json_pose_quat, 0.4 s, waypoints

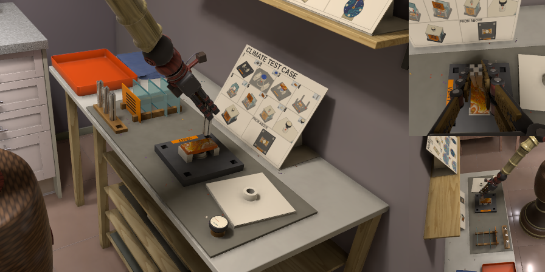R 726 197 188, 63 4 -77, 4 -100 -1, 18. Camera 86 -856 836, 44 73 -52, 88 -48 7
{"arm": {"position": [0.726, 0.197, 0.188], "rotation": [0.012, -0.941, -0.019, -0.337], "gripper": 0.018}}

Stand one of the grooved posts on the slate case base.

{"arm": {"position": [0.775, 0.127, 0.157], "rotation": [0.005, -0.940, -0.007, -0.340], "gripper": 0.009}}
